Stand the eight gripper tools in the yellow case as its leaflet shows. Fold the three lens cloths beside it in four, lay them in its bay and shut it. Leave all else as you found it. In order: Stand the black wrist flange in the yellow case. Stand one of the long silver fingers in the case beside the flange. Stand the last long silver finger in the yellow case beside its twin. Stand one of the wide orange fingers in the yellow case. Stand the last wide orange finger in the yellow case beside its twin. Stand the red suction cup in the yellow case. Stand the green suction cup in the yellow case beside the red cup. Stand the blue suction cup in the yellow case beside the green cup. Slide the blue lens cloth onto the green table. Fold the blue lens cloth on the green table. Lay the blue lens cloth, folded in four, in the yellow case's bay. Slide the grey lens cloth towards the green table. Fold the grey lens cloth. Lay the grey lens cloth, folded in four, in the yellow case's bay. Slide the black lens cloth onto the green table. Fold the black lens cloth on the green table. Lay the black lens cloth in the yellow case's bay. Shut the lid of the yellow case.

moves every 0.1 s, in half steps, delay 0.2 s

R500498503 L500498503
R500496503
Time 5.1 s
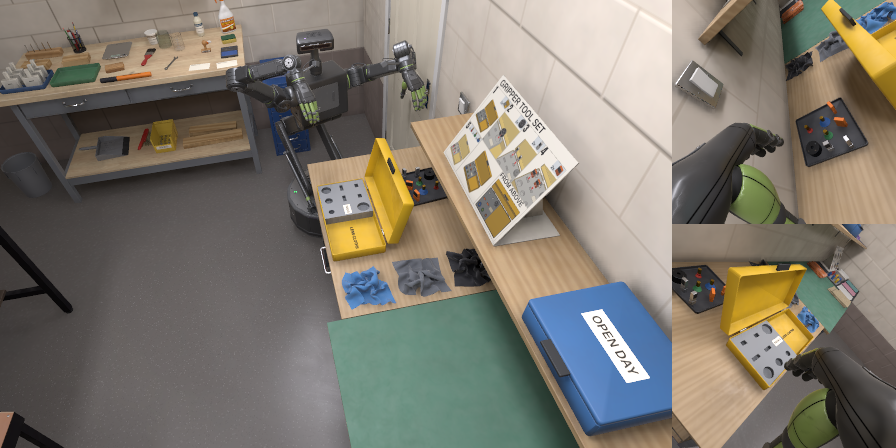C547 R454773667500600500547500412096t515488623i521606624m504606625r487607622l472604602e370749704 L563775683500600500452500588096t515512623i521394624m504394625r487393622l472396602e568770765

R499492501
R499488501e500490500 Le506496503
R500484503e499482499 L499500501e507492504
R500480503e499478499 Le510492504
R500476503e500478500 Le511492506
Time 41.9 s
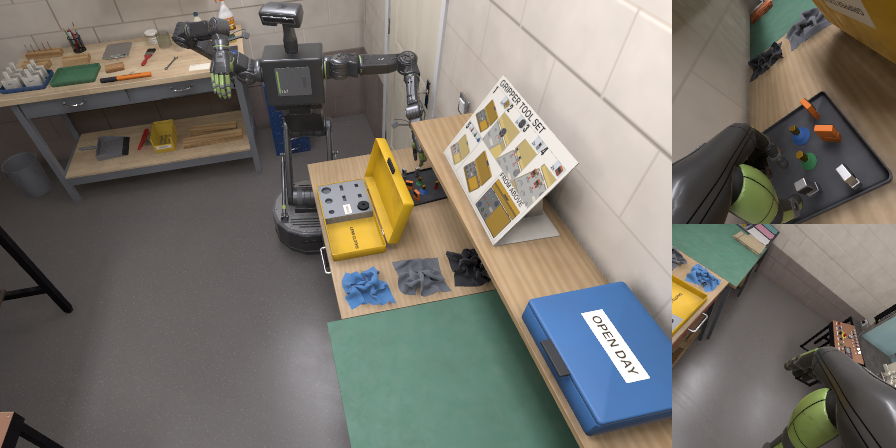C547 R378726646500600500500500400096t515488623i521606624m504606625r487607622l472604602e322703718 L572830645500600500466500594020t515477624i516429625m506456574r490460566l479461560e565759741

L499496501
hold
L499498501
L499502501
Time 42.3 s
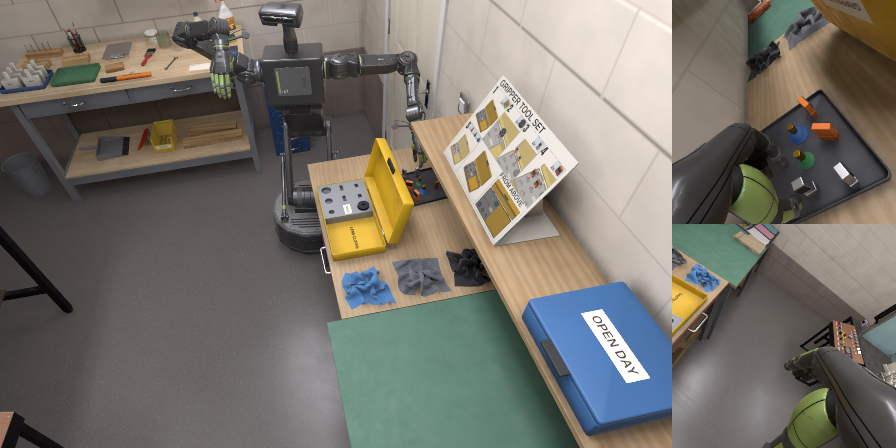C547 R378726646500600500500500400096t515488623i521606624m504606625r487607622l472604602e322703718 L572831645500600500467500594020t515477624i516429625m506456574r490460566l479461560e565759741

L499508501
L499512501
L499516501
L499520501
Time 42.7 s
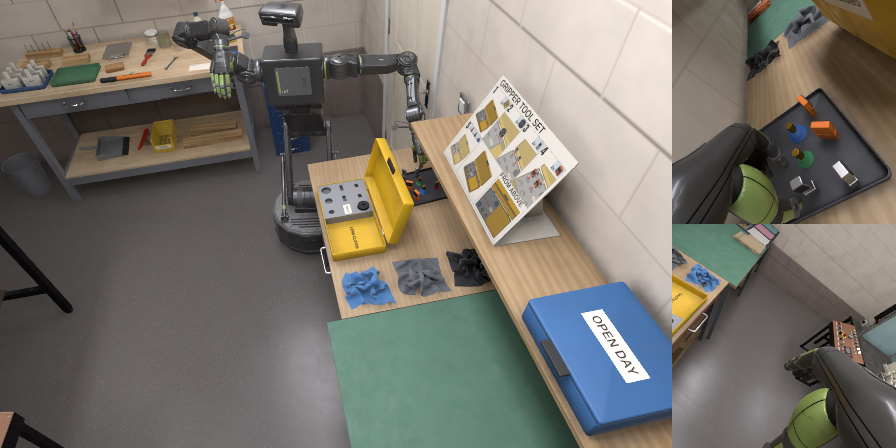C547 R378726646500600500500500400096t515488623i521606624m504606625r487607622l472604602e322703718 L572833645499600500467500594020t515477624i516429625m506456574r490460566l479461560e565759740

L497520500
L497518500
L499512501
L499508501
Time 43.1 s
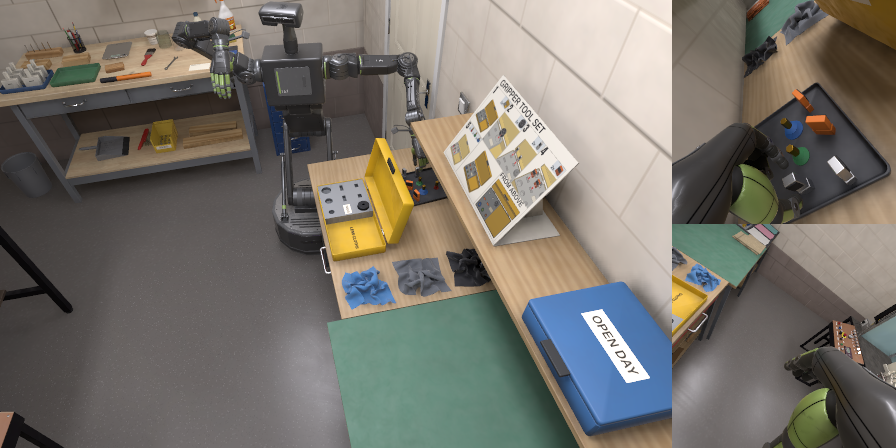C547 R378726646500600500500500400096t515488623i521606624m504606625r487607622l472604602e322703718 L572838645499600500467500594020t515477624i516429625m506456574r490460566l479461560e565759738

hold
hold
hold
hold
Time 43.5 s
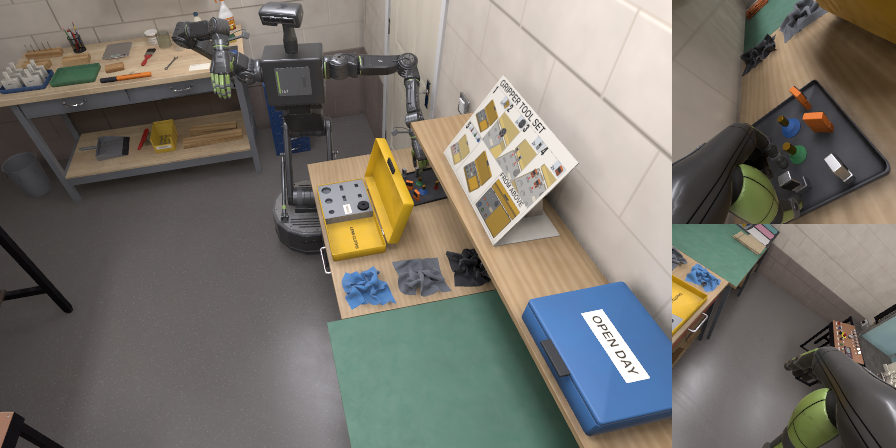C547 R378726646500600500500500400096t515488623i521606624m504606625r487607622l472604602e322703718 L572839645499600500467500594020t515477624i516429625m506456574r490460566l479461560e565759738

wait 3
Lt500496500i500503500
hold
hold
Lt500497500i500503500
hold
Lt500497500i500503500
Lt500497500i500503500
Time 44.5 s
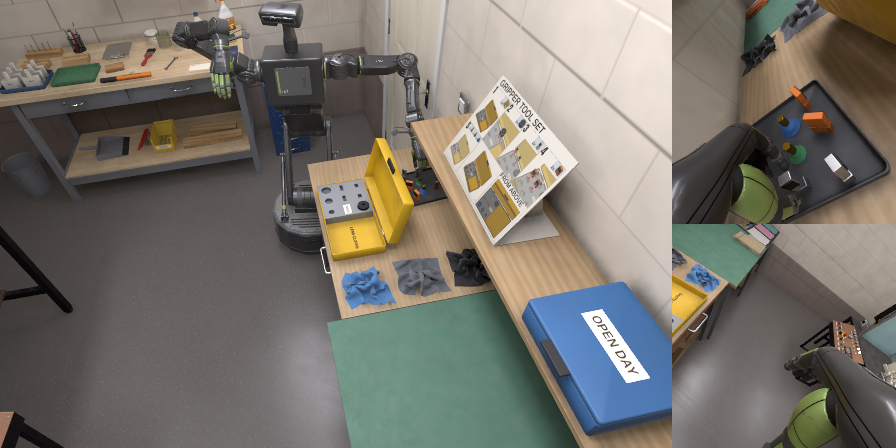C547 R378726646500600500500500400096t515488623i521606624m504606625r487607622l472604602e322703718 L572839645499600500467500594013t515473624i516433625m506456574r490460566l479461560e565759738

Li500503500
Lt500497500i500503500
Li500503500
Lt500497500i500503500
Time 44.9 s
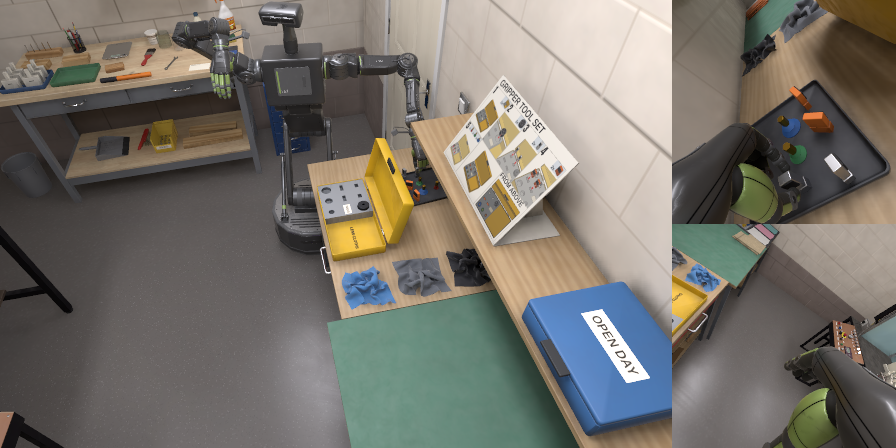C547 R378726646500600500500500400096t515488623i521606624m504606625r487607622l472604602e322703718 L572839645499600500467500594008t515469624i516436625m506456574r490460566l479461560e565759738

Lt499500500i500504500
Lt499503500i500504500
Li500502500
Lt500495499i500503499m500500499l500500499
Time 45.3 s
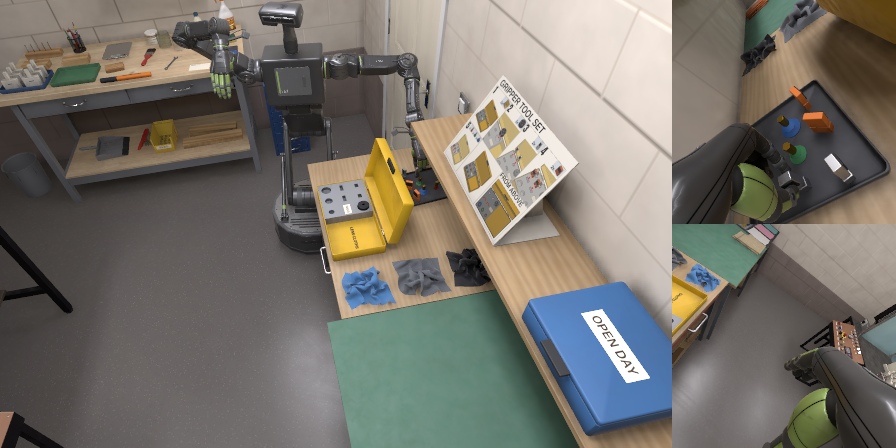C547 R378726646500600500500500400096t515488623i521606624m504606625r487607622l472604602e322703718 L572839645499600500467500594005t515468624i516440625m506456574r490460566l479461560e565759738

Lt501488497i501508497m500500497r500500497l500500497
Lt502485496i502512495l501500497
Lm500500497r500500497l501499497
L496496501m500500497r500500497l501499497
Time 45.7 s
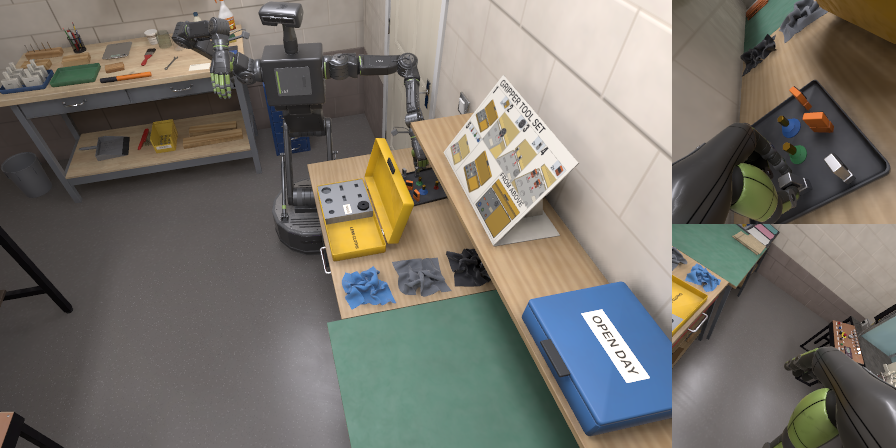C547 R378726646500600500500500400096t515488623i521606624m504606625r487607622l472604602e322703718 L572839645499600500467500594003t515467624i516442625m506456572r490460564l479461558e565759738

Lm500500497r500500497
Lt501487496m500500497r500500497l500500498
Lm500500497r500500497l500500498
hold
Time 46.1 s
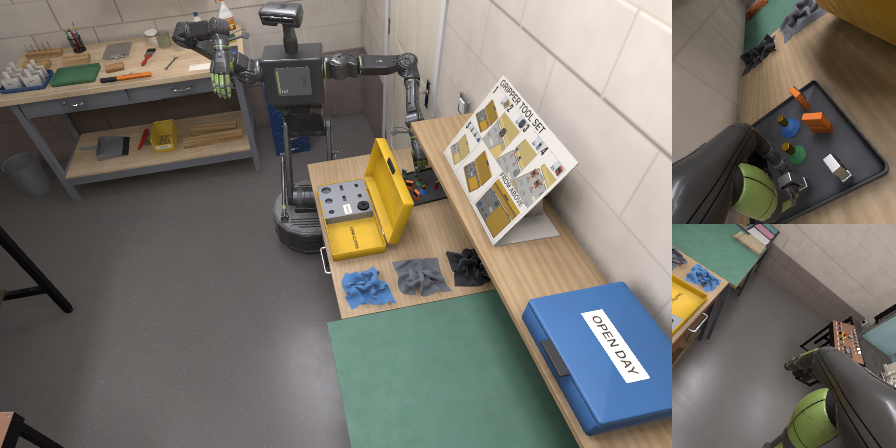C547 R378726646500600500500500400096t515488623i521606624m504606625r487607622l472604602e322703718 L572839645500600500467500594002t515466624i516443624m507456569r490460561l479460555e565759738

L499494501m500500497r500499498l500499498
L499484501
L497472503500498500500m500500497
L497456503m500499498r499499499l500499499
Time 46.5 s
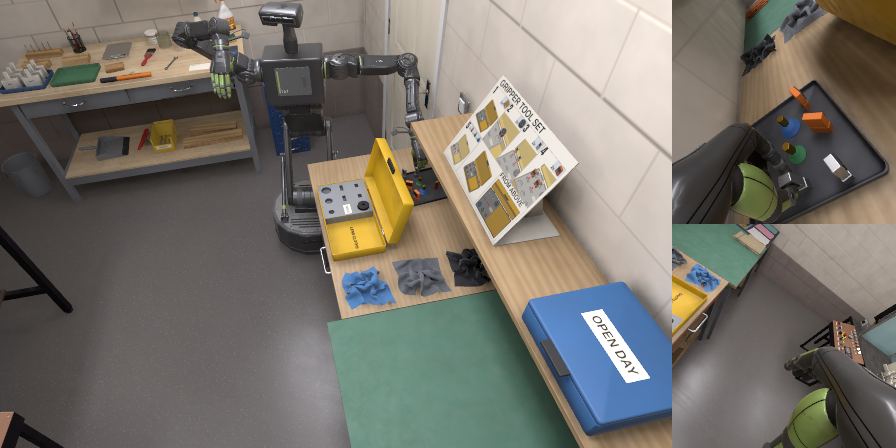C547 R379726646500600500500500400096t515488623i521606624m504606625r487607622l472604602e322703718 L572839645499600500467500594002t515466624i516442625m507456565r490459558l479460552e565759738

L494444503499498499500
L484434510500496500500
Re499500501 L471434519500492500500r500498499e498506533
L452450531500488500500
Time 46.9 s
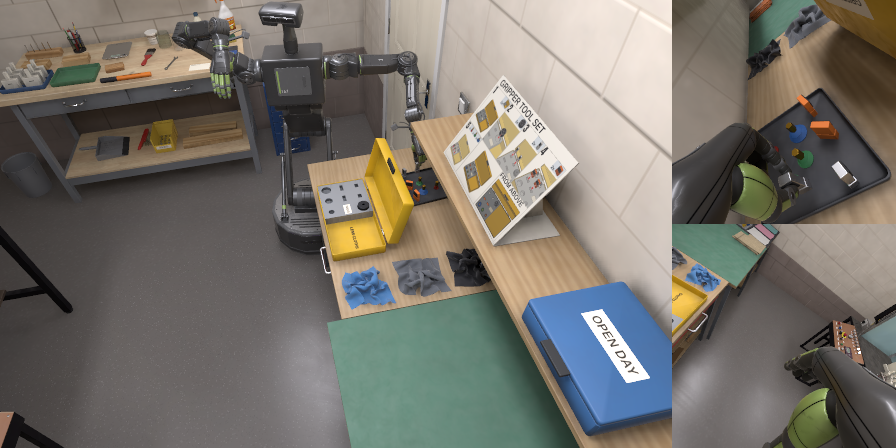C547 R378726646500600500500500400096t515488623i521606624m504606625r487607622l472604602e322703718 L571829645500600500465500594003t515466624i516442625m507455563r490458557l478458551e565758743

L439470540500484500500
L433484546501482499500
L433488546501482499500
L432488544501484501500
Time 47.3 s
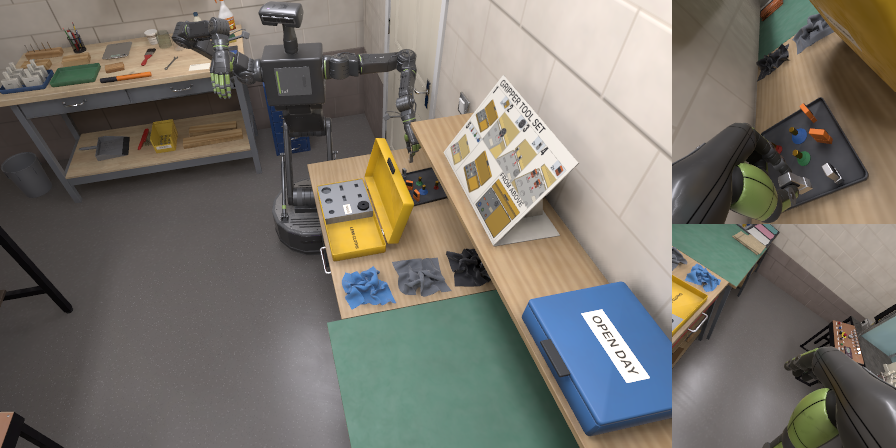C547 R378726646500600500500500400096t515488623i521606624m504606625r487607622l472604602e322703718 L561820652500600499456501590003t515466624i516442625m507455563r490457556l478458551e564759750

L430488540501484501500
L426490533501482501500
L422492520501480501500
L418494505500478500500
